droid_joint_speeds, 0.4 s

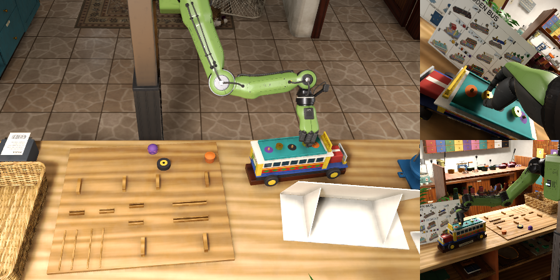R joints 17 39 84 -96 79, 471 -526 169, 0 -1 -100, 2 -100 1, 9, tips 14 31 125, 17 64 125, 6 44 70, -10 42 62. Torso joints 880. Base. Camera 1 -1477 1172, 9 69 -72, 100 -8 4

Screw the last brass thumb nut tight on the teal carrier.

[0.00, 0.00, 0.00, 0.00, 0.00, 0.84, -0.009, -0.044, 0.010, -0.002, 0.045, 0.009, 0.000, 0.000, 0.000, 0.000, 0.000, 0.000, 0.000, 0.000, 0.000, 0.000]
